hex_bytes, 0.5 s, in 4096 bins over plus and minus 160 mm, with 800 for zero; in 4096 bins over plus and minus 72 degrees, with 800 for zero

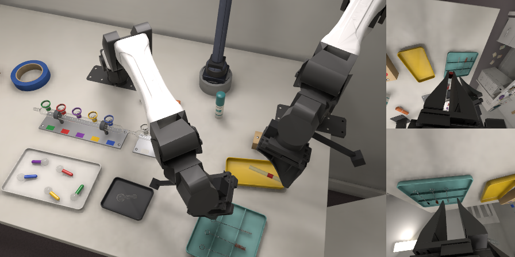R 47 726 288, 58 81 -12, 21 -1 98, 28. L 203 642 319, -28 92 -27, -38 -37 -85, 9. Camera 776, 0 81 58, 100 0 0

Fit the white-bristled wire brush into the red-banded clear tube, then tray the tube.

8AD7C990182D7F48139EF800800800800800800E9A
